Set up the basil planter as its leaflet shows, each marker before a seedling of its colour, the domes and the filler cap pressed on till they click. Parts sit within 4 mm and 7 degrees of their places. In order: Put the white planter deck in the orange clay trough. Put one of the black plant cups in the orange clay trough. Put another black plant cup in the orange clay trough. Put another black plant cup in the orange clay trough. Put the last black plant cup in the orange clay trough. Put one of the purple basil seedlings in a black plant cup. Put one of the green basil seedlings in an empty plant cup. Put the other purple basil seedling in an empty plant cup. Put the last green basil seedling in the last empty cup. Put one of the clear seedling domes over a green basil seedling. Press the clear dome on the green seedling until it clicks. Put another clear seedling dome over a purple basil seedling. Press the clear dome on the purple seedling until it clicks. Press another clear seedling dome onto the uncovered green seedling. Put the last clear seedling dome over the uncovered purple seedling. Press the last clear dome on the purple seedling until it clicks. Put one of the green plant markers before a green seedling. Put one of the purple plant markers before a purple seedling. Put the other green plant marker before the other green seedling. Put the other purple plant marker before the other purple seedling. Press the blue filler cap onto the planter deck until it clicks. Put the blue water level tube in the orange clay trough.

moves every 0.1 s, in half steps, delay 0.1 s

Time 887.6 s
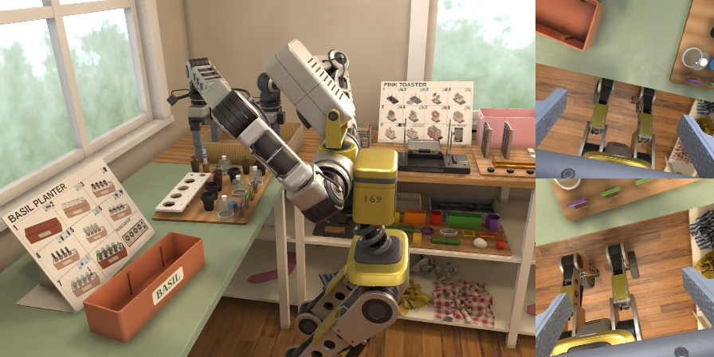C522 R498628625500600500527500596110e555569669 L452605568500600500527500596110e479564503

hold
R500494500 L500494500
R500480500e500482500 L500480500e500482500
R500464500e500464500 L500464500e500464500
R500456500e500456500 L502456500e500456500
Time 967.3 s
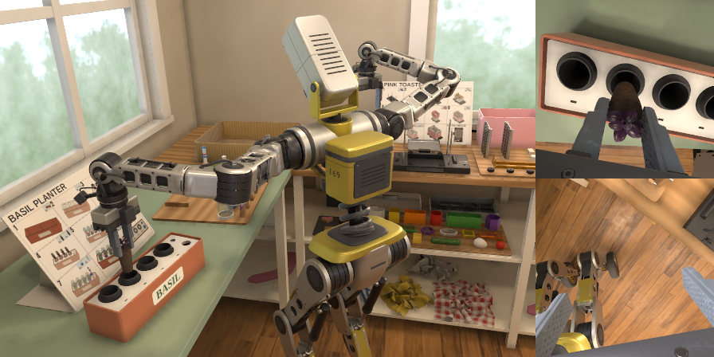C522 R587616684500600500585500553110e649588658 L405647499501600500543500590032e475600489

L500554502500500502500
L500554500
L500546500
L500534500
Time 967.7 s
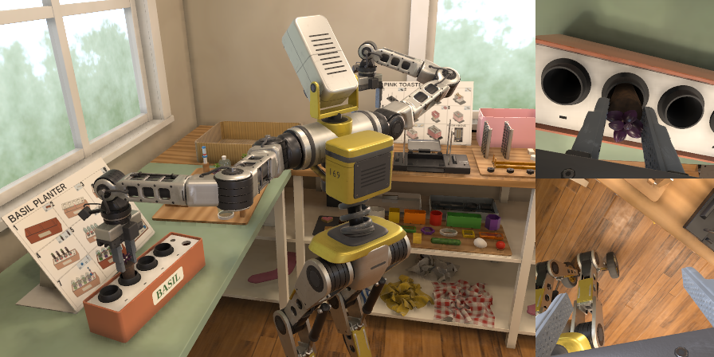C522 R587616684500600500585500553110e649588658 L405658499500600500543500591032e476603488

L500524500
L500512500
L500504500
hold
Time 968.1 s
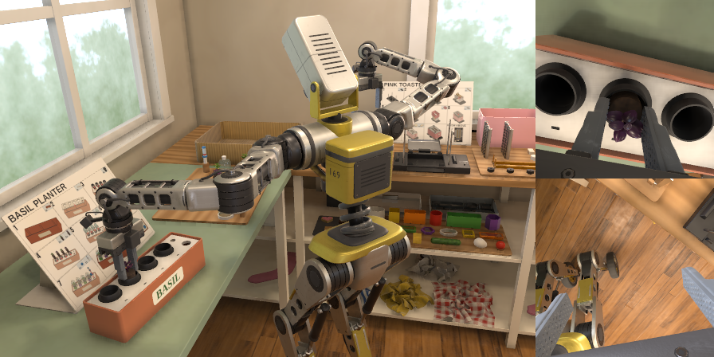C522 R587616684500600500585500553110e649588658 L404662499500600500543500590032e476605488

hold
L500498500500500500512
hold
L500500500
hold
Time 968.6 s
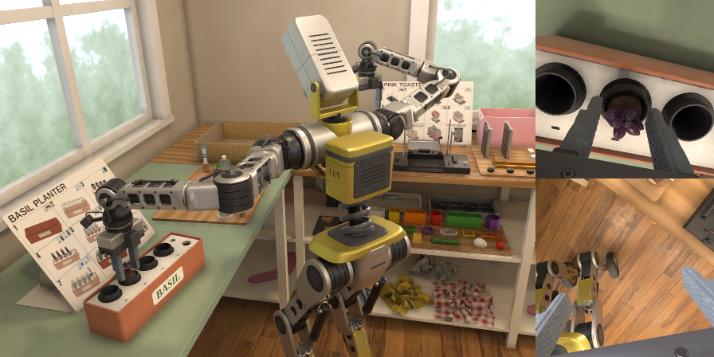C522 R587616684500600500585500553110e649588658 L404662499500600500543500590044e476605488

L500498500
L500484500
L500464500
L502436502
L503418513
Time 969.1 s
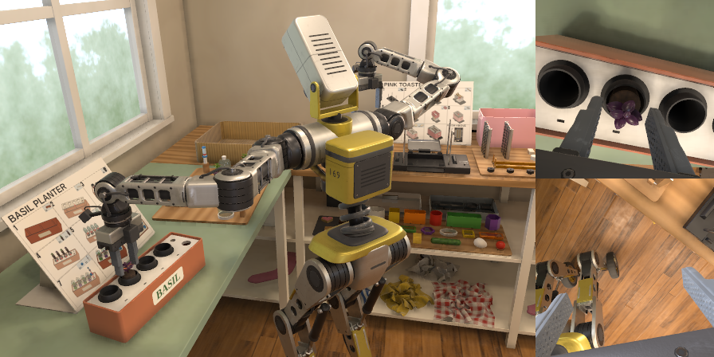C522 R587616684500600500585500553110e649588658 L405656499500600500543500590044e476603488

L510438549
L516470585e489496504
L518492602
L519502607
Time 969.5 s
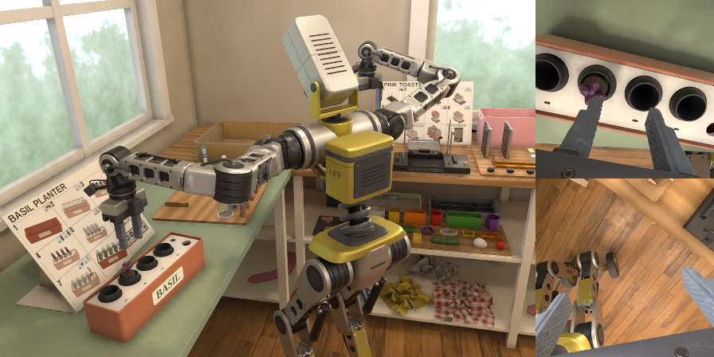C522 R587616684500600500585500553110e649588658 L407645509500600500543500590044e475599489

L521506607500502498500
L519506607
L519506607
L519506607
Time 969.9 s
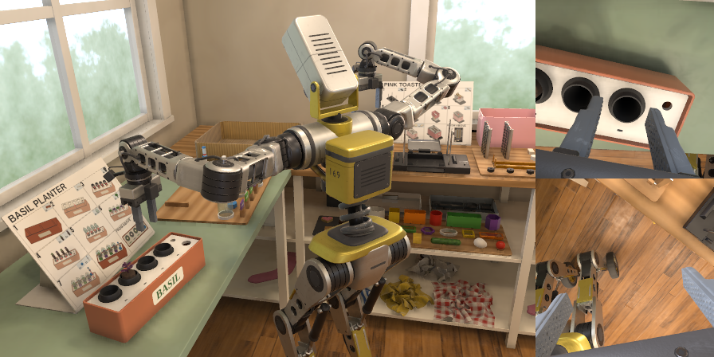C522 R587616684500600500585500553110e649588658 L412646535500600499543501590044e469599491

L521504607
L519504607e435510535
L520506605502502500500e432518540
L520506605
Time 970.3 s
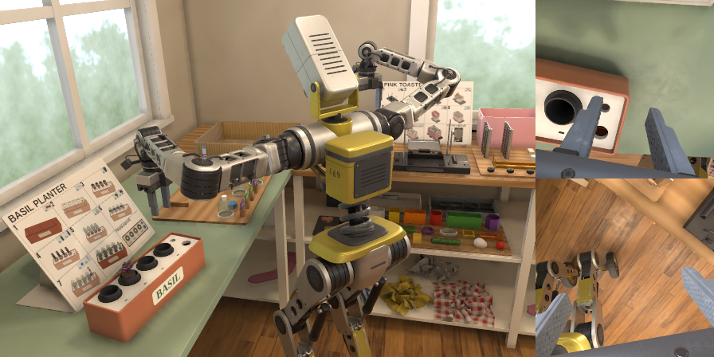C522 R587616684500600500585500553110e649588658 L416647558500600499544501590044e457599497

L519504607
L519506607
L520506605
L520506605
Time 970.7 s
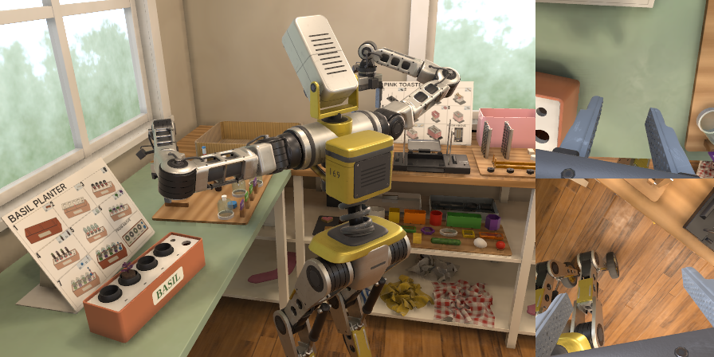C522 R587616684500600500585500553110e649588658 L421648582500600500544500590044e440604510

L519504607
L519504607500502500503
L520504605
L522506605
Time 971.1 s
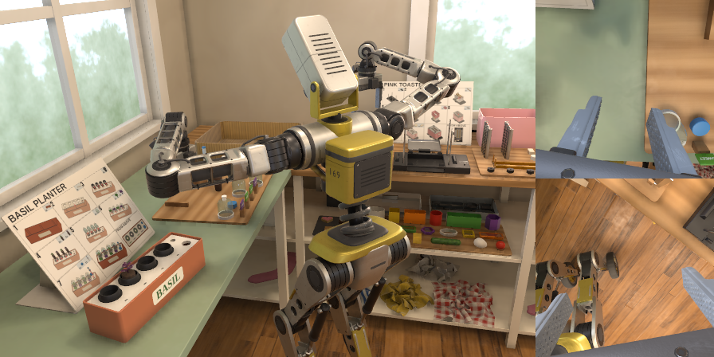C522 R587616684500600500585500553110e649588658 L425649605500600499545501589047e427612532

L522506605e478516608
L519506607e488510610
L519504607e497506608
L522506605e504498601
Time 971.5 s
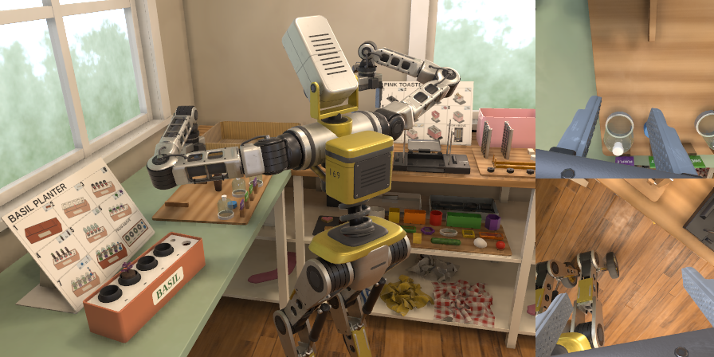C522 R587616684500600500585500553110e649588658 L430651628500600499545501589047e422617557

L520506605502502500500e510484594
L520504605e517478598
L519504607e526482598
L519506607
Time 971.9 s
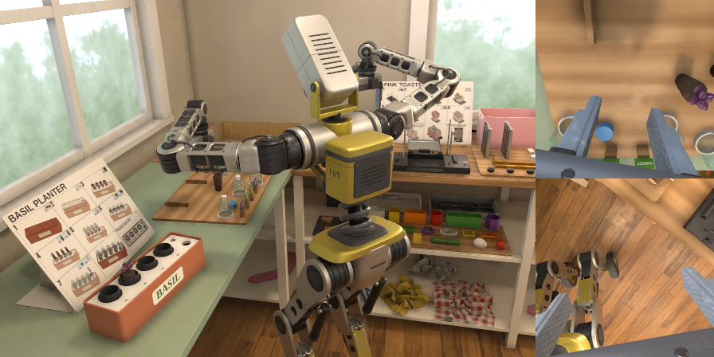C522 R587616684500600500585500553110e649588658 L435652651500600499545501589047e424614579

L518508606
L518510604502502500500
L518514602
L518518594
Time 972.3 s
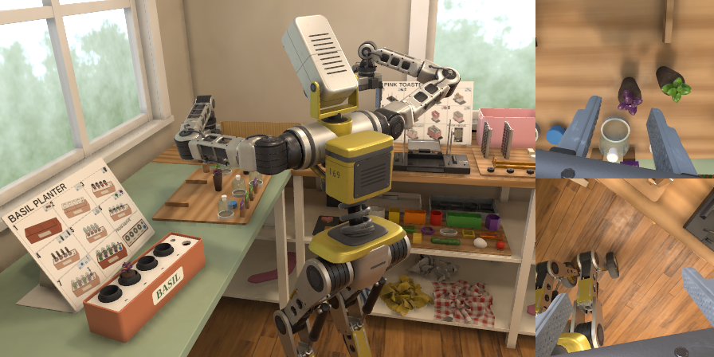C522 R587616684500600500585500553110e649588658 L439653674500600499546501589047e434612601

L512522568
L505522540
L498516518
L499506506
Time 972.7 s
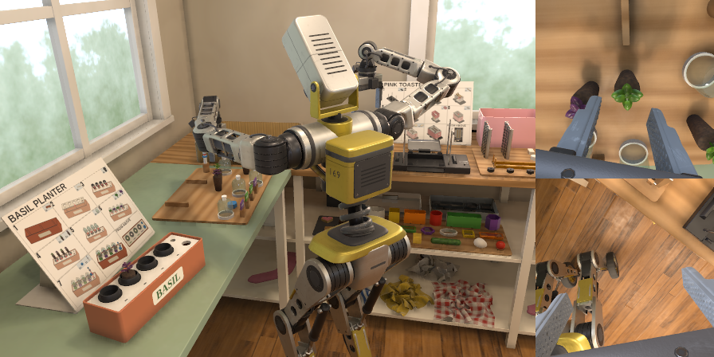C522 R587616684500600500585500553110e649588658 L442658686500600499546500589047e447612615

hold
hold
L498512500
L498528500
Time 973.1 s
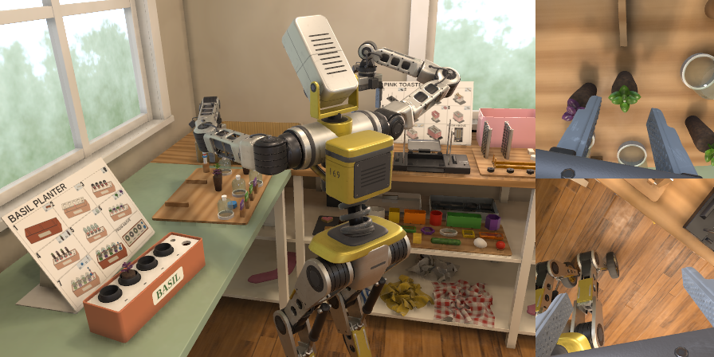C522 R587616684500600500585500553110e649588658 L442658687500600500546500589047e447612615

L498544500
L500552500
L500546500
L500534500
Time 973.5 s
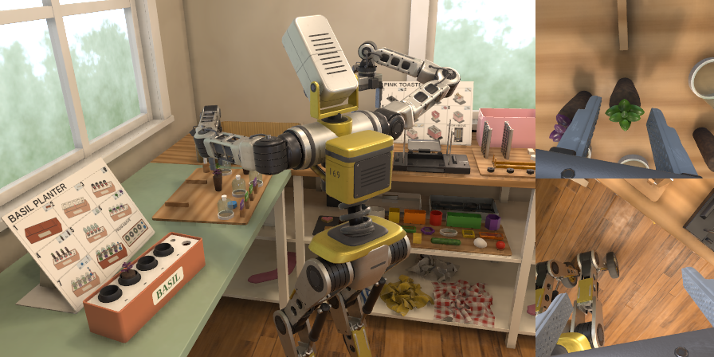C522 R587616684500600500585500553110e649588658 L442668687500600500546500589047e447616615

L500516500
hold
L500500500
hold
L500500500500500500479
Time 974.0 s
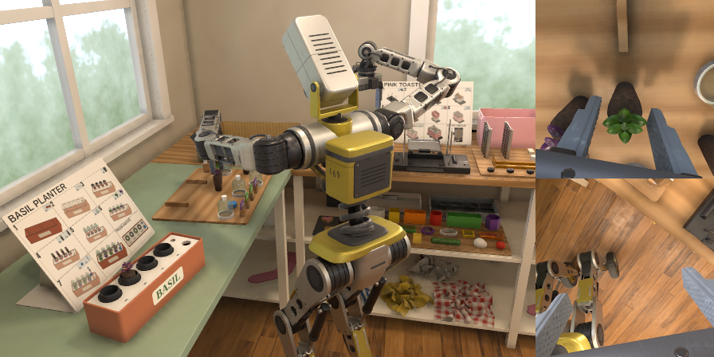C522 R587616684500600500585500553110e649588658 L442671687500600500546500589047e447619615

hold
hold
hold
L500496500
L500482500
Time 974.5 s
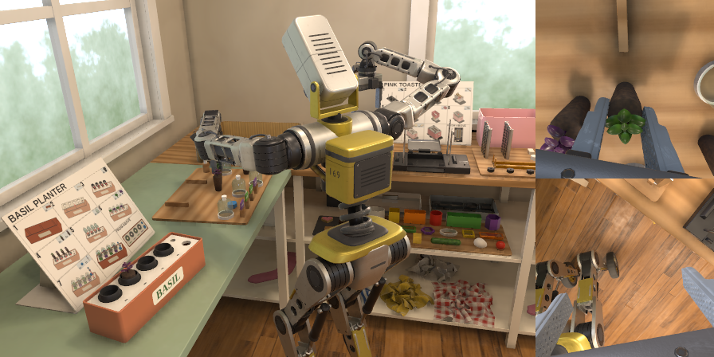C522 R587616684500600500585500553110e649588658 L442671687500600500546500589032e447619615

L500464500
L500434500e499462506
L498410498e498448502
L496402483
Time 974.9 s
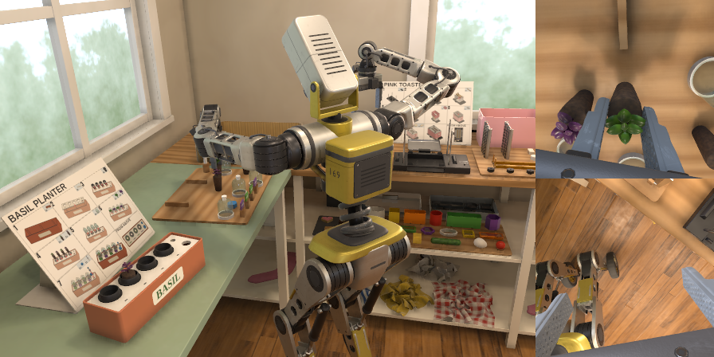C522 R587616684500600500585500553110e649588658 L442663687500600500546500589032e447614615

L494412462
L488440432
L484468406
L482488394e432494401
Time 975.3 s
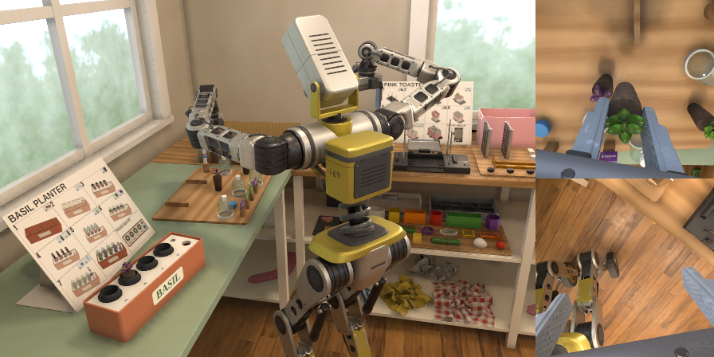C522 R587616684500600500585500553110e649588658 L441646681500600501546500589032e440607608

L483498390e441492397
L483502390e453504399
L483504392e463508398
L483502392498498498500e471508397
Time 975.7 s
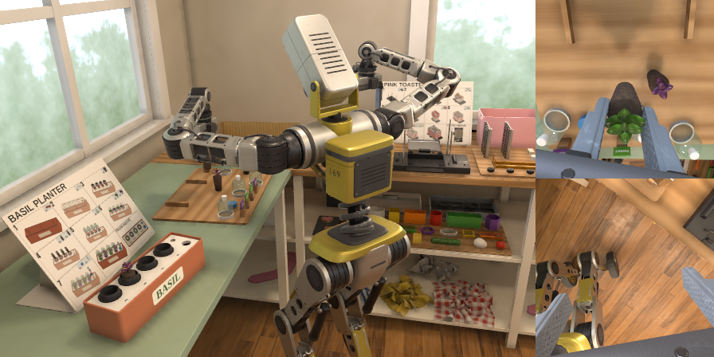C522 R587616684500600500585500553110e649588659 L436643655499600501546500589032e427607586

L483500390
L483500390
L483502392
L482500394
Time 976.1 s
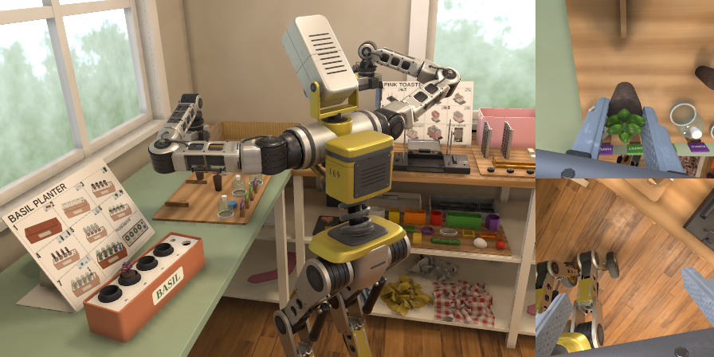C522 R587616684500600500585500553110e649588658 L433643635500600501545499589032e422609563

L481500391
L481500391
L483500392498498500500
L483500392
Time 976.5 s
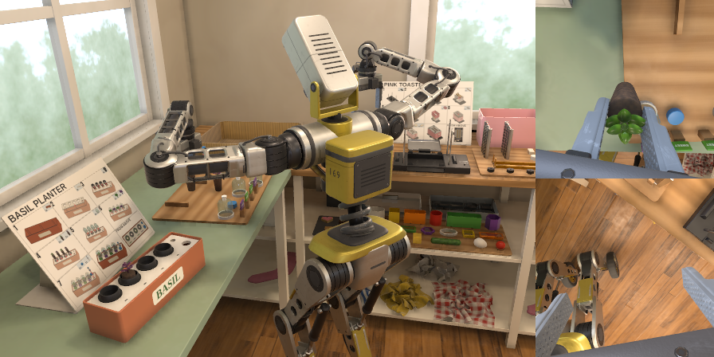C522 R587616684500600500585500553110e649588658 L428643608500600501545499589032e425609539

L482500394
L482500394
L481500391
L483498392
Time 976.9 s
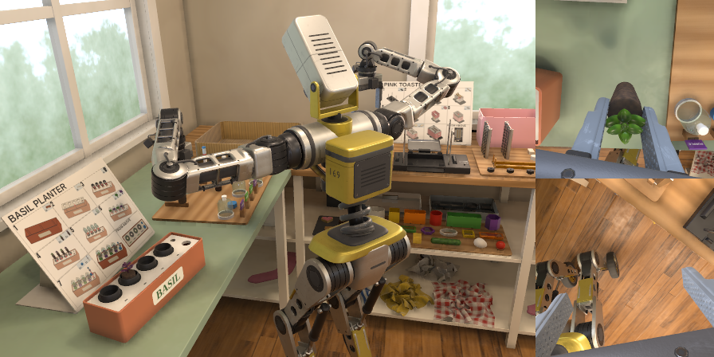C522 R587616684500600500585500553110e649588658 L424643585500600500545500590032e435608517

L483498392
L482500394500498500500e582480434
L482500394e586464443
L483498392e588456452
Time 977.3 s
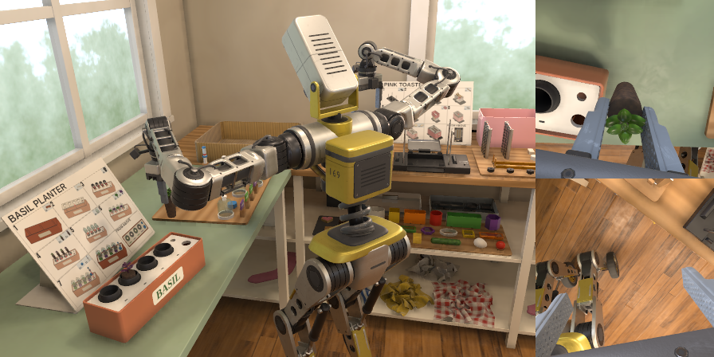C522 R587616684500600500585500553110e649588658 L420643561501600501544499590032e452606499

L483498392e577460468
L481500393e567478474
L481502393e553496481
L482504396e542508485
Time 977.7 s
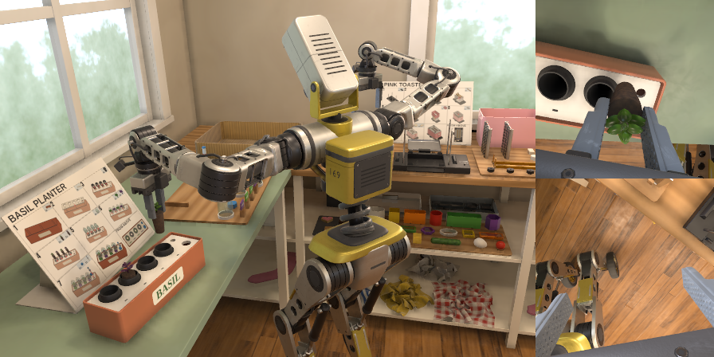C522 R587616684500600500585500553110e649588658 L416642538501600501544499590032e470598491

L485508402498498500500
L488512426
L491512455
L496508481
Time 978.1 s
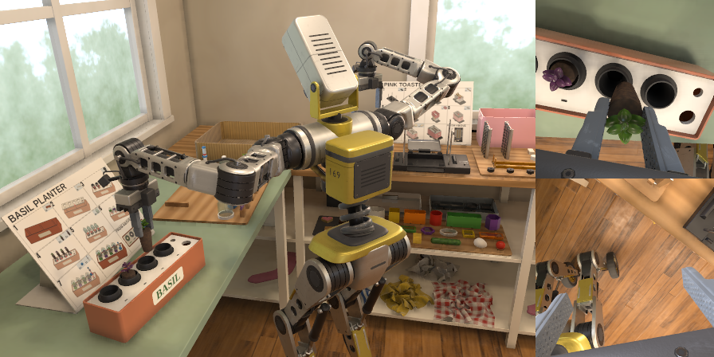C522 R587616684500600500585500553110e649588658 L413644518501600501543499590032e477599488

hold
hold
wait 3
L500500502
hold
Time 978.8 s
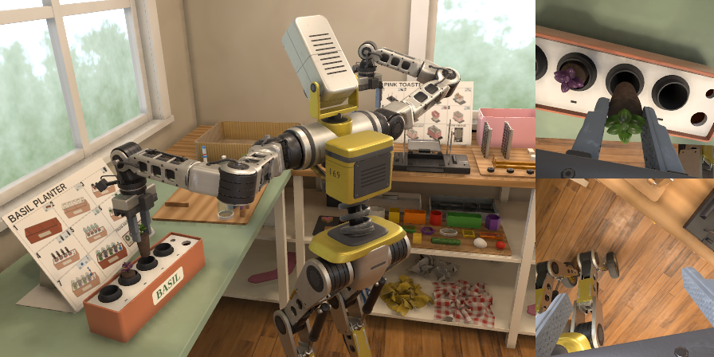C522 R587616684500600500585500553110e649588658 L412645515501600500543500590032e478600488

hold
hold
L500512500
L500526500500500502500
L500542500
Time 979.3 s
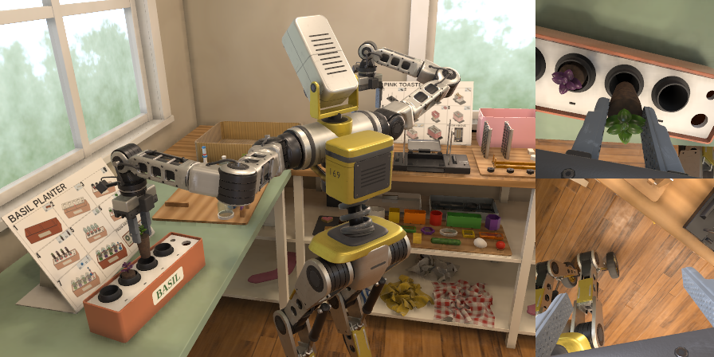C522 R587616684500600500585500553110e649588658 L412647515500600500543500590032e478600488

L500552500
L500552500
L500546500
L500534500
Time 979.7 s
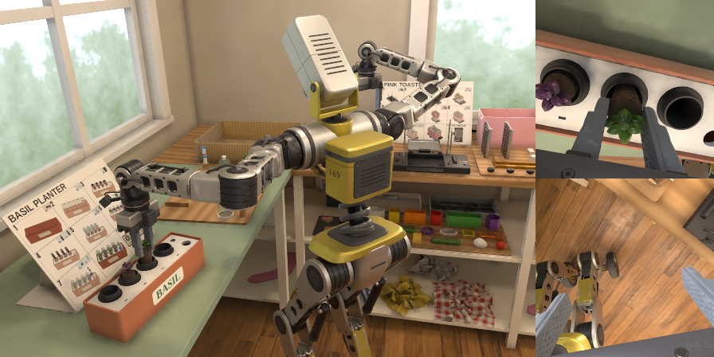C522 R587616684500600500585500553110e649588658 L412658515500600500543500590032e478602487

L500522500
L500510500
L500504500
hold
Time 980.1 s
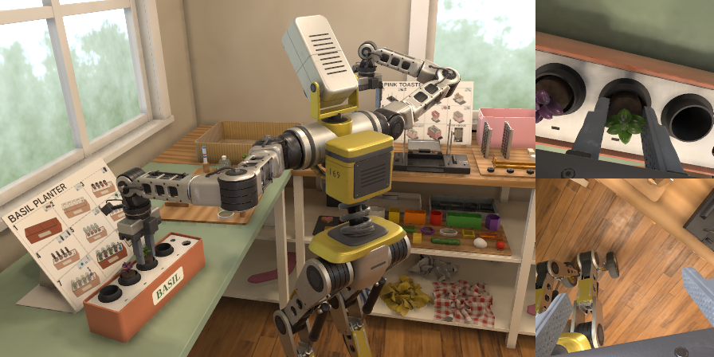C522 R587616684500600500585500553110e649588658 L412662515500600500543500590032e478603487

hold
L500498500500500500512
hold
L500500500
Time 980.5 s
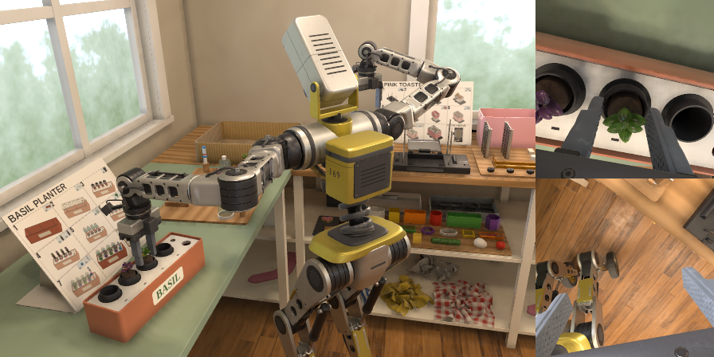C522 R587616684500600500585500553110e649588658 L412662515500600500543500590044e478603487

hold
L500498500
L500484500
L500464500e500500500
L501434504
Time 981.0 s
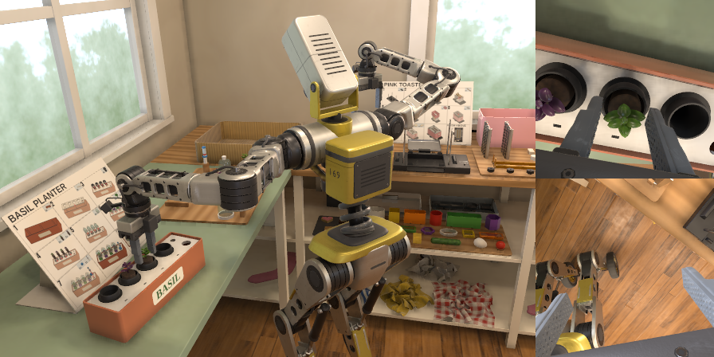C522 R587616684500600500585500553110e649588658 L412659515500600500543500590044e478603487

L502416517
L509438551500498500500
L517474588500496500500
L519496607500496498500
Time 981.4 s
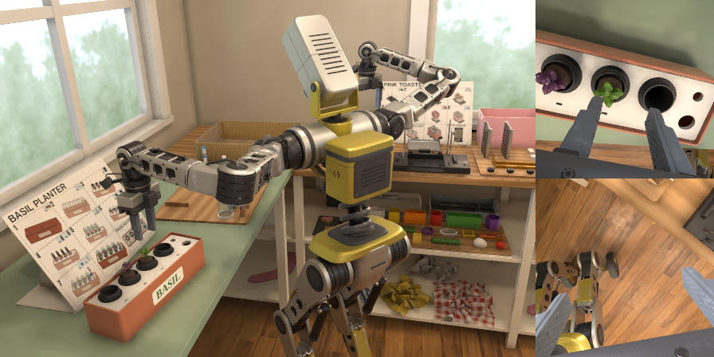C522 R587616684500600500585500553110e649588658 L413646520499600500542500591044e477600488

L521504609500496498500
L521506609500496500500e444504520
L521506607500496500500
L519506609502496500500
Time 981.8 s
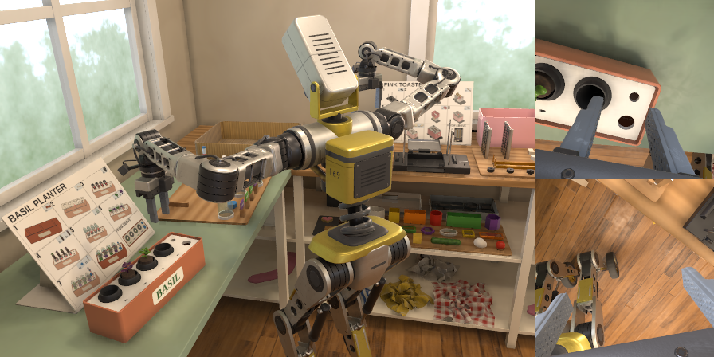C522 R587616684500600500585500553110e649588658 L418646547500600499539501592044e467599492

L521506609502496500500
L521506609502496498500
L519508607500494498500
L519508607500494500500
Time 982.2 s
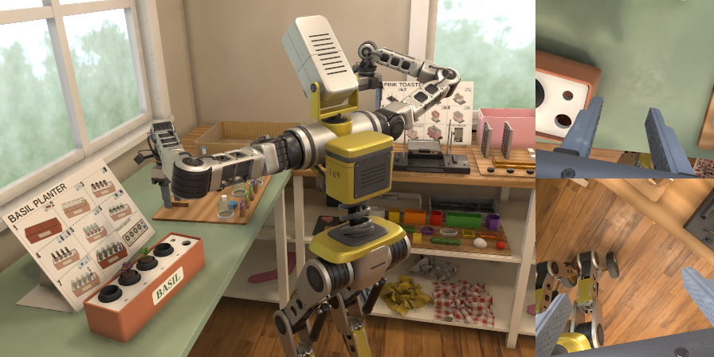C522 R587616684500600500585500553110e649588658 L423647570500600500536500593044e450600502

L521506607
L521506609502496500500
L519506609502494500503
L521506607
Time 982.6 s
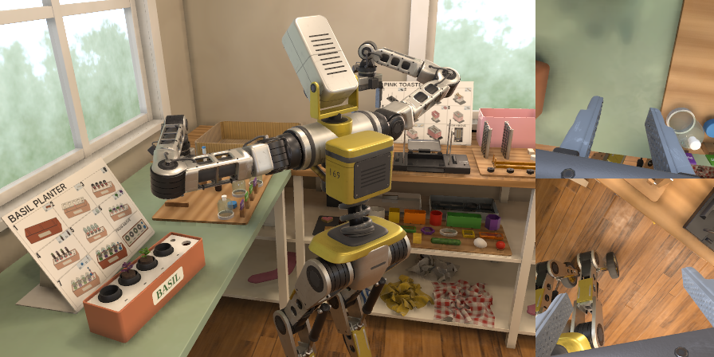C522 R587616684500600500585500553110e649588658 L427649591500600499533501594044e433608521

L521506607500496500500e457532613
L521506609500496500500
L521506609502496500500
L521508607502496500500e490514608
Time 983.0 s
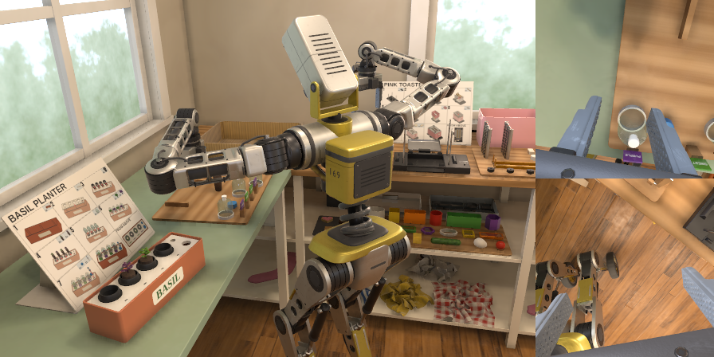C522 R587616684500600500585500553110e649588658 L432650617500600499530501596047e423615546

L519506607500496500500e498494604
L519506607500496500500e505484599
L521506607502496500500e513486599
L521508609502496500500e521490599
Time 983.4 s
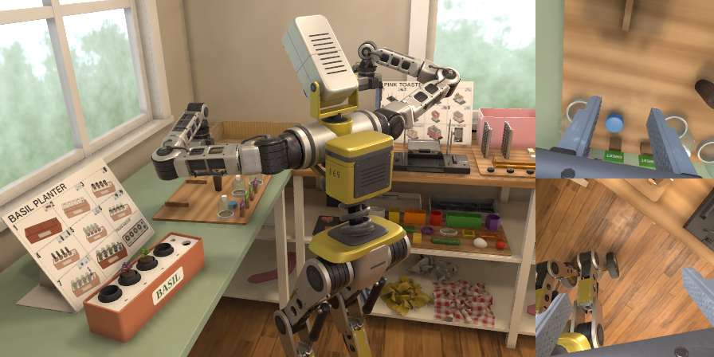C522 R587616684500600500585500553110e649588658 L437652641500600499526501596047e423615570

L519510609502496500500e530498597
L518514604502496500500
L518520596502496500500
L511524570
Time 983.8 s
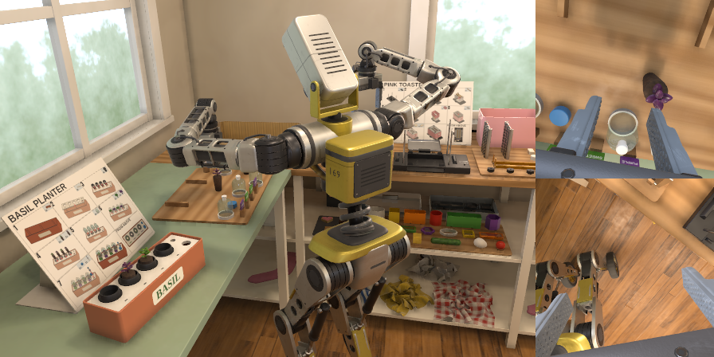C522 R587616684500600500585500553110e649588658 L442654663500600499523501597047e429614592

L505522542
L500516516
hold
L500500502
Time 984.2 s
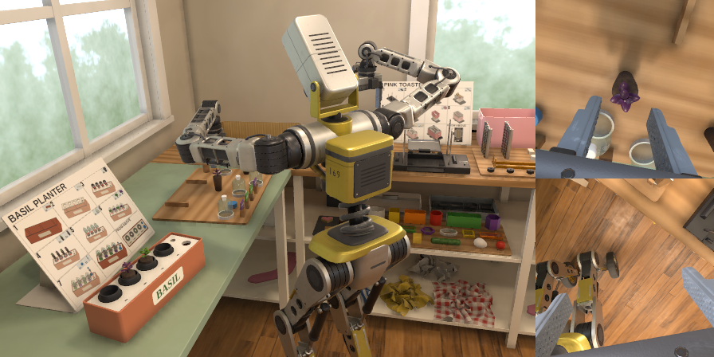C522 R587616684500600500585500553110e649588659 L443658671500600499522501597047e435615601

hold
hold
L500512500500498500500
L498526498
L498544498
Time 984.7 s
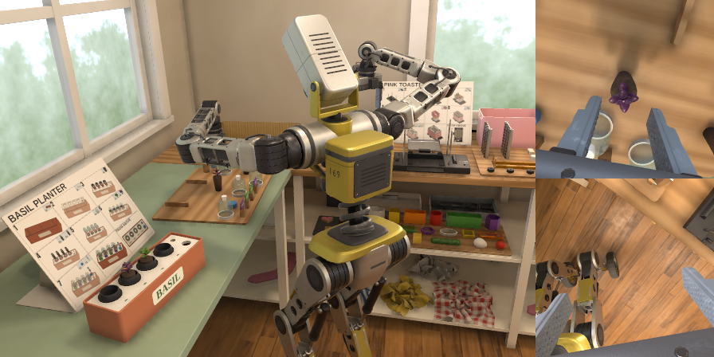C522 R587616684500600500585500553110e649588659 L443659672500600500522500598047e435616601

L498552500
L500546500
L500534500
L500518500
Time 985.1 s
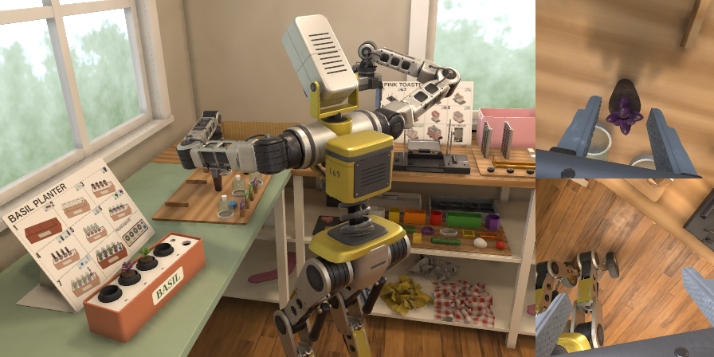C522 R587616684500600500585500553110e649588659 L443668672500600500522500598047e435621600

hold
hold
L500500500500500500479
hold
